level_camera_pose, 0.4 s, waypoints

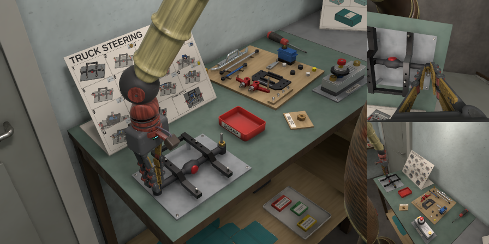R -118 687 667, 0 100 0, -66 0 -75, 15. Base. Camera 1621, -4 61 79, 100 7 0
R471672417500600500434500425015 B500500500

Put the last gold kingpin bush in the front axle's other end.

R471672417500600500434500425030
